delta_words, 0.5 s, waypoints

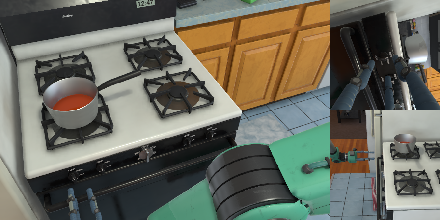R -254 807 474, -36 -1 93, -46 -87 -18, 51. Camera 1644, 0 69 73, 100 -1 0

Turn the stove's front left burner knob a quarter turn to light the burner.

R left 9 down 4 away 7 ccw 1 tipright 1
